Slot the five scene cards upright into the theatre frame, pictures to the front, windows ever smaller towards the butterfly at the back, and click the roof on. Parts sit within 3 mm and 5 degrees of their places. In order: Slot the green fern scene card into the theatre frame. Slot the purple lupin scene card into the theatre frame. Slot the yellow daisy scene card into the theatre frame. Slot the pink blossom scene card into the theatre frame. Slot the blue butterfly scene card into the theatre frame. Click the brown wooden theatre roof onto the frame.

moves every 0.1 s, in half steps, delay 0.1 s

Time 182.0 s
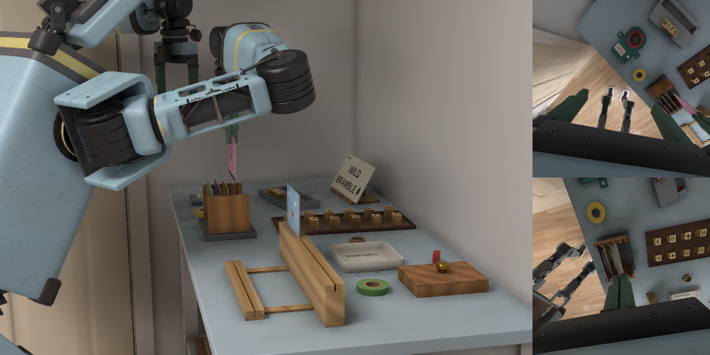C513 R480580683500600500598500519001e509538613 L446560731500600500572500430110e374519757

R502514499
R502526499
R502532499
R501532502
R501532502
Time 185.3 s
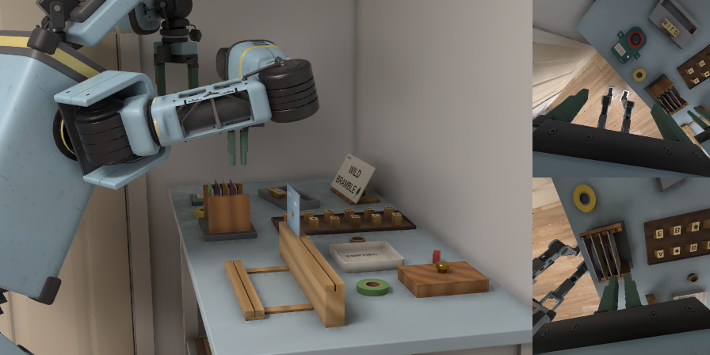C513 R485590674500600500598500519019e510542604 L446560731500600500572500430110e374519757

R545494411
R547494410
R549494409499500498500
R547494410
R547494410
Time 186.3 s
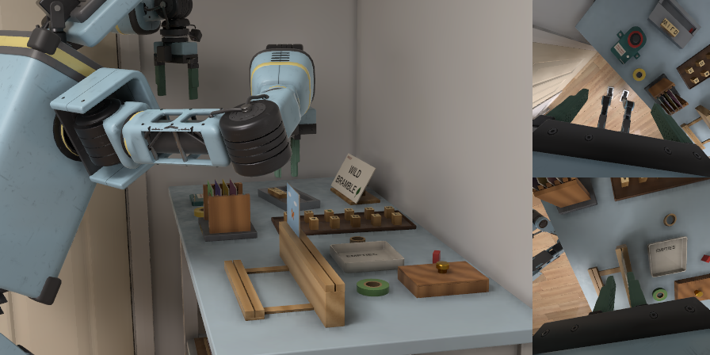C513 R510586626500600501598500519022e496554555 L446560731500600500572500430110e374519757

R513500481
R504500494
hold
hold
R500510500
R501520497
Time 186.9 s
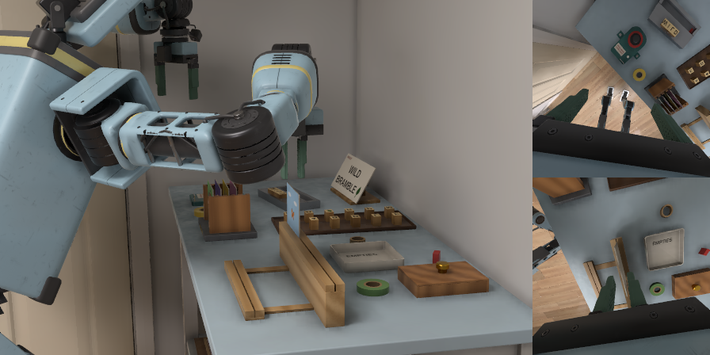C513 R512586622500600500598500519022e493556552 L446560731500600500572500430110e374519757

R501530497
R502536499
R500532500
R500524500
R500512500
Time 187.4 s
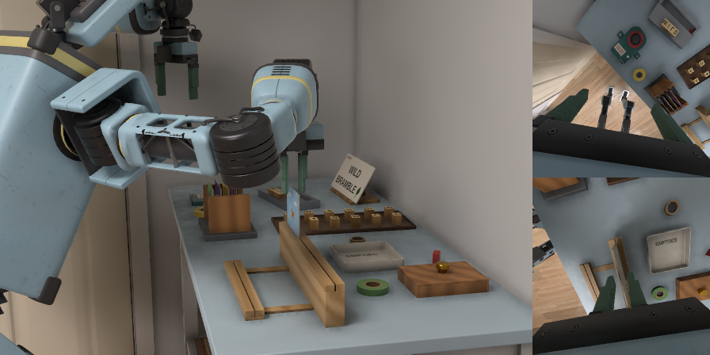C513 R512594622500600500598500519022e492558550 L446560731500600500572500430110e374519757

R500504500
hold
R500500500500500500478
hold
hold
hold
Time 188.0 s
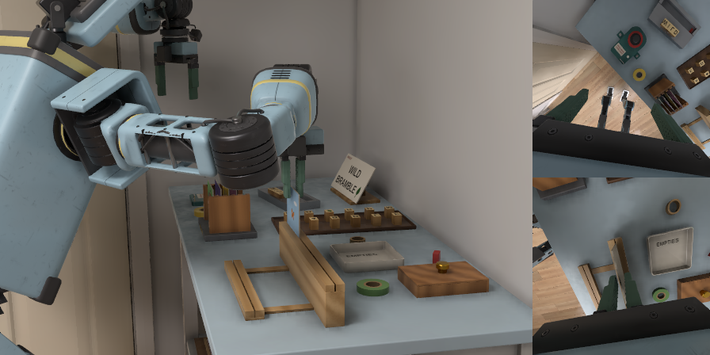C513 R512595622500600500598500519002e492558550 L446560731500600500572500430110e374519757

hold
hold
R500492500
R500480500
R499458503
R497432508
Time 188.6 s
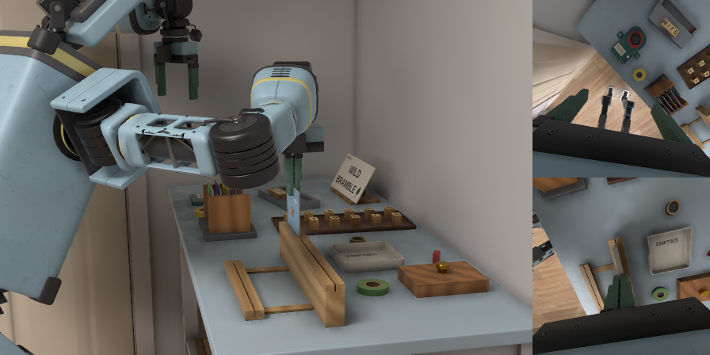C513 R512593622500600500598500519001e492558550 L446560731500600500572500430110e374519757

R488428526
R476446553e537468551
R467470577e541468565
R461492588
R460502591
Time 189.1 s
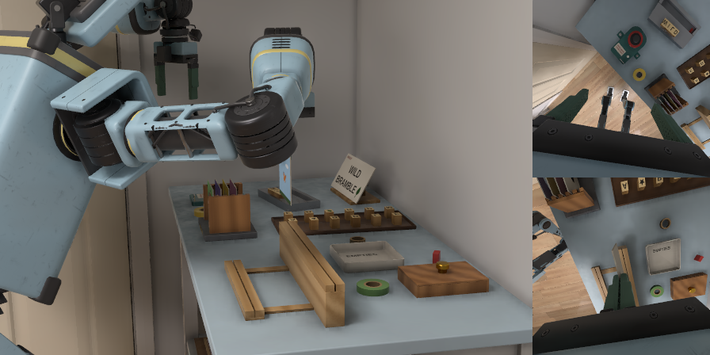C513 R506578635500600500598500519001e502549565 L446560731500600500572500430110e374519757

R458506590
R458504590
R460504591e524478590
R460506591e518480593
R458506592e513480595
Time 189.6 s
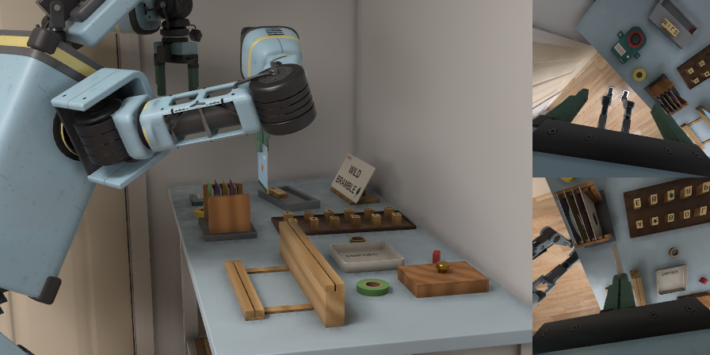C513 R496579658500600500598500519001e508542584 L446560731500600500572500430110e374519757

R459504589e506480594
R461506584e501484588
R468504570e497488574
R479502549e497494550
R488502526
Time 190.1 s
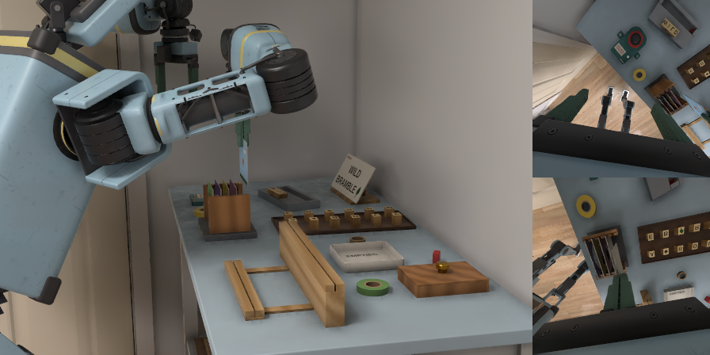C513 R485581682500600500598500519001e509537611 L446560731500600500572500430110e374519757

R495500509
hold
hold
R502512499
R504524498
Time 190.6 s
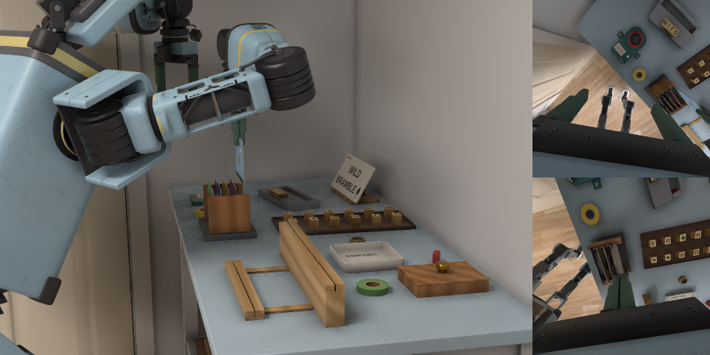C513 R484581684500600500598500519001e509537612 L446560731500600500572500430110e374519757

R504530498
R502530499
R500530500500502500500
R500532500
R502548499500500500500e506528499
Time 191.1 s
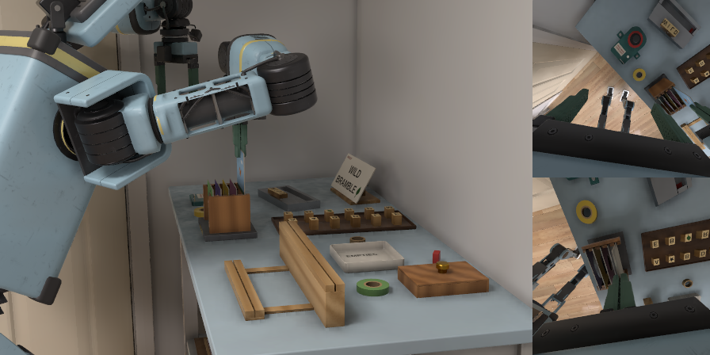C513 R485589684500600500598500518001e510540611 L446560731500600500572500430110e374519757

R502564499
R500566500
R500556500
R500542500
R500526500
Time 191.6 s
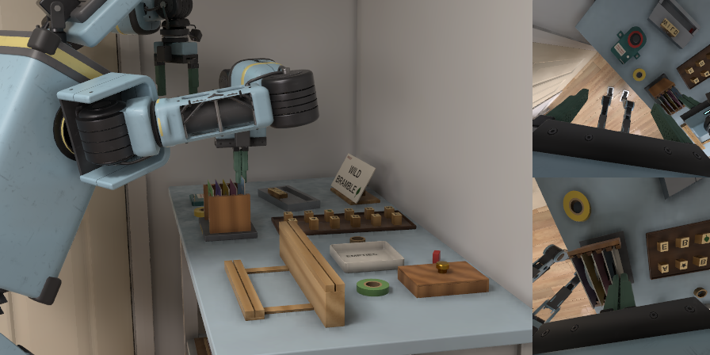C513 R485604684500600500598500518001e511546612 L446560731500600500572500430110e374519757

R500512500
hold
hold
hold
R500500500
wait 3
R500500500500500500510
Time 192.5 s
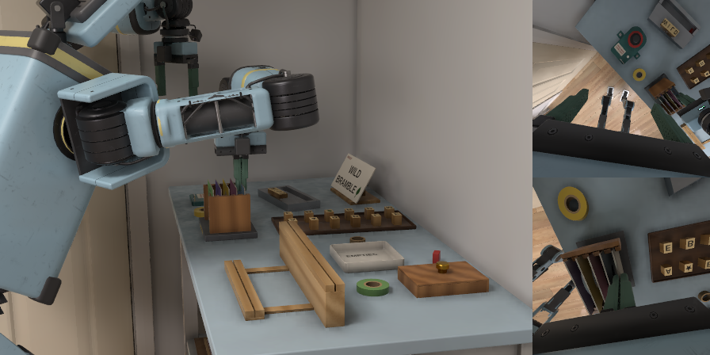C513 R485607684500600500598500518001e511547612 L446560731500600500572500430110e374519757

R500500500500500500509
hold
hold
R500494500
R500482500
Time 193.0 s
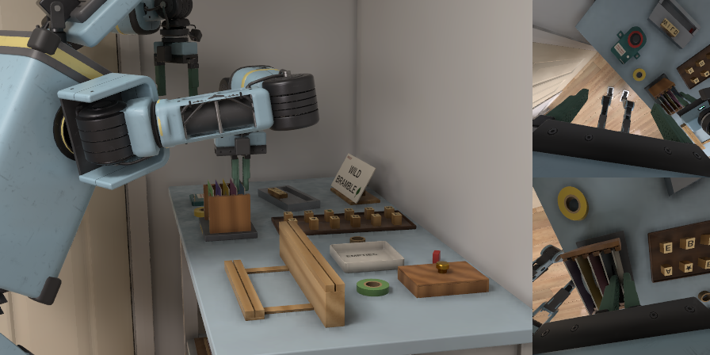C513 R485606684500600500598500518010e511547612 L446560731500600500572500430110e374519757

R501458502
R500428500
R510422489500504500500e495470485
R537454465500518500500e501490453
R562492443500528500540e503510430
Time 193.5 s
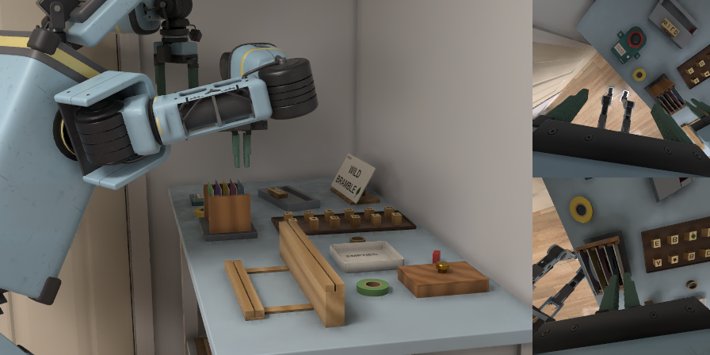C513 R487592682500600500599500515010e510541610 L446560731500600500572500430110e374519757

R574512431500534500500e501518416
R576518426498536501500e497522416
R576518426498536501500e492524416
R579518427500538500500e488526422
R580518426500538500500
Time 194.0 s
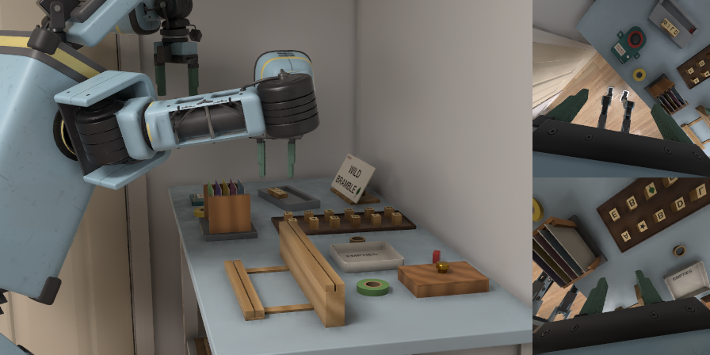C513 R507595663500600500598500482050e510546588 L446560731500600500572500430110e374519757

R578518425500536500500
R576518426499536498500
R577518427499536498500
R577518427500536500500
R579518427500536500500
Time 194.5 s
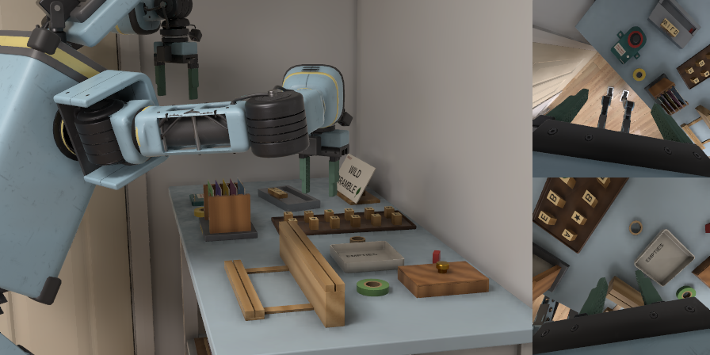C513 R530601640499600500584501446050e504552568 L446560731500600500572500430110e374519757

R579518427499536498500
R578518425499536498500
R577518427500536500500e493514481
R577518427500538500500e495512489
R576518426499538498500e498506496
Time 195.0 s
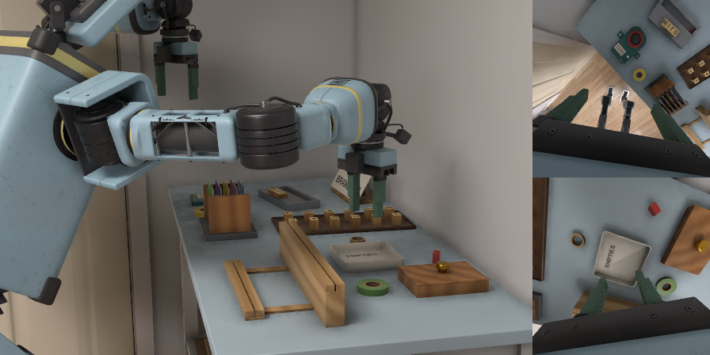C513 R549605622499600500564501423050e501554562 L446560731500600500572500430110e374519757

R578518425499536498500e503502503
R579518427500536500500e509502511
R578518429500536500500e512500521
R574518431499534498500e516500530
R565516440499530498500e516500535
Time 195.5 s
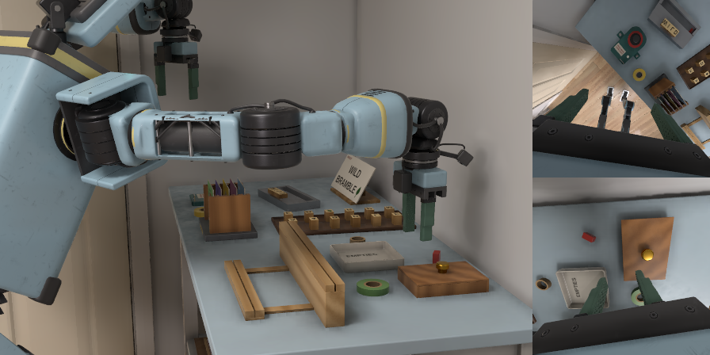C513 R572611599499600501530501405050e503555566 L446560731500600500572500430110e374519757

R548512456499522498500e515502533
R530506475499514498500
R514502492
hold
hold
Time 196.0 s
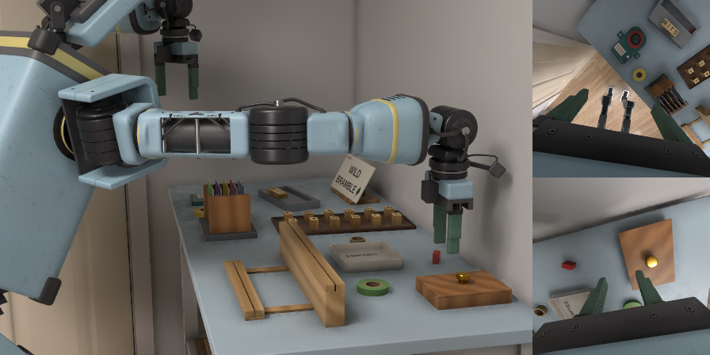C513 R580612592500600500519500402050e505556571 L446560731500600500572500430110e374519757

hold
R504500485
R509500467
R519498445500498500500
R523498430
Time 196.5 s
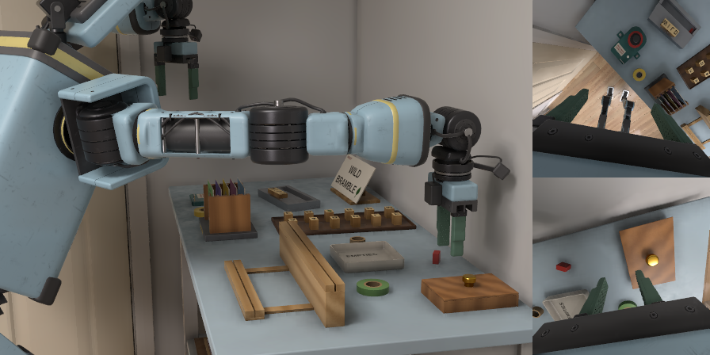C513 R581612587500600500519500402050e505556571 L446560731500600500572500430110e374519757

R520498438498498501500
R513498461
R508498483500498500500
hold
R500500500
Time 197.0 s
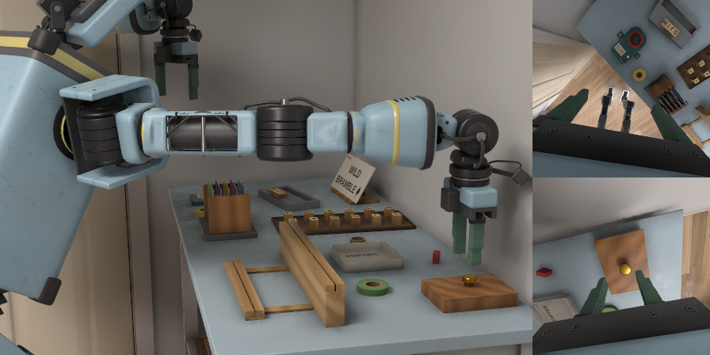C513 R585612576500600500521500402050e508556578 L446560731500600500572500430110e374519757

hold
hold
R503510497
R505524491
R507536490500502500500
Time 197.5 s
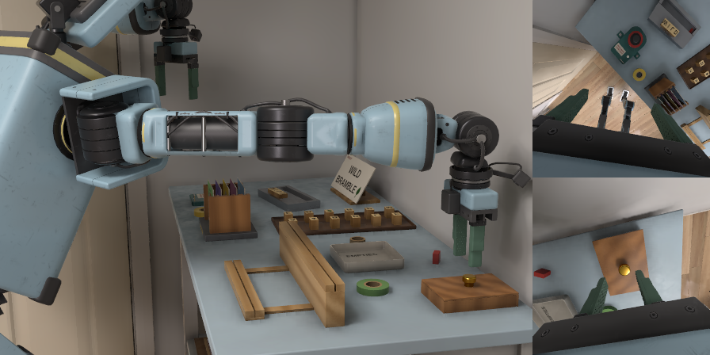C513 R585614575500600500521500402050e509557580 L446560731500600500572500430110e374519757

R505542491
R502538495
R501530497
R500516500
hold
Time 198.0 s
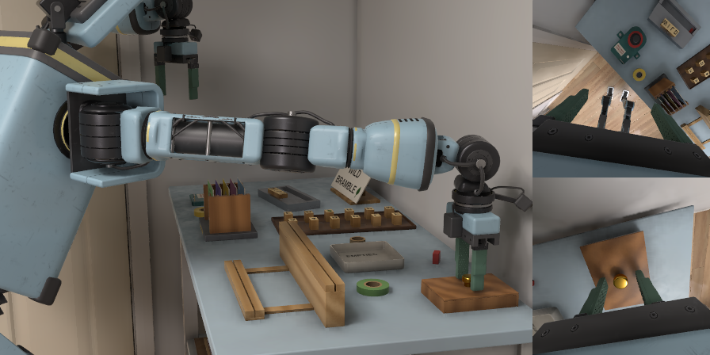C513 R586623574500600500520500402050e510562584 L446560731500600500572500430110e374519757

hold
R500500500499500498460
R500500500499500498460
R499498498500500500460
hold
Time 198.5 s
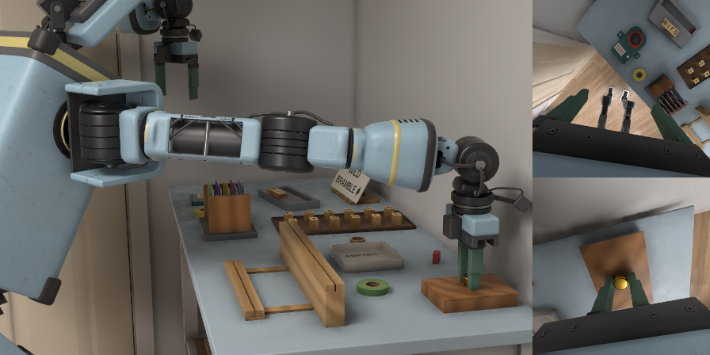C513 R586623573500600500520500402023e509562582 L446560731500600500572500430110e374519757

R500498500
R500484500
R500462500
R497432503
R494410507
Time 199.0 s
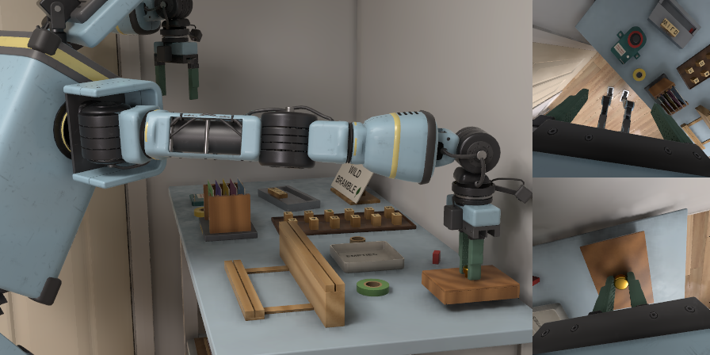C513 R586617574500600500520500402023e509560582 L446560731500600500572500430110e374519757

R483410516
R472422526
R466436531500496500500
R461452540501486502500
R453470550501476502500
